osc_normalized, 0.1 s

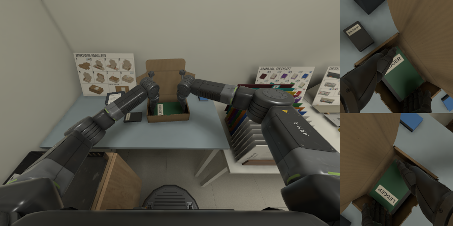R 595 -5 82, 18 73 -66, 30 -68 -67, 30, tips 56 104 74, 26 144 97, 4 153 102, -18 145 97, -40 123 85. L 591 35 81, 29 -69 -66, -19 -72 67, 29, tips 55 -104 75, 26 -143 97, 4 -152 103, -18 -146 97, -40 -123 85. Base. Head 0 49. Camera 74 0 586, 65 0 -76, 0 -100 0

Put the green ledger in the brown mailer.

[-0.002, -0.017, -0.002, 0.000, 0.000, 0.000, 0.42, 0.000, 0.000, 0.000, 0.000, 0.000, 0.000, 0.000, 0.000, 0.000, 0.000, 0.000, 0.000, 0.000, 0.000, 0.000, -0.003, 0.016, -0.004, 0.000, 0.000, 0.000, 0.46, 0.000, 0.000, 0.000, 0.000, 0.000, 0.000, 0.000, 0.000, 0.000, 0.001, 0.006, 0.004, 0.000, 0.000, 0.000, 0.000, 0.000, 0.000, 0.000, 0.000]
